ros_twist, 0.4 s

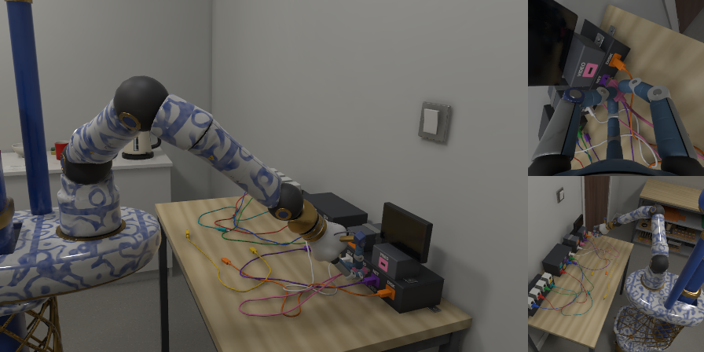R 599 -350 99, 73 -4 -69, -69 2 -73, 10, tips 0 -7 141, 16 3 144, -16 3 144. Base. Camera 59 -1051 547, 38 88 -27, 92 -39 4

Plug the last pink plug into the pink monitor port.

twist: {linear: {x: 0.075, y: 0.035, z: -0.007}, angular: {x: -0.01, y: -0.02, z: 0.06}}
gripper: {position: 0.000}
thumb: {thumb_x: 0.000, thumb_y: 0.000, thumb_z: 0.000}
index: {index_x: -0.003, index_y: 0.000, index_z: 0.000}
middle: {middle_x: 0.000, middle_y: 0.000, middle_z: 0.000}
cmd_vel: {linear: {x: 0.000, y: 0.000}, angular: {z: 0.000}}
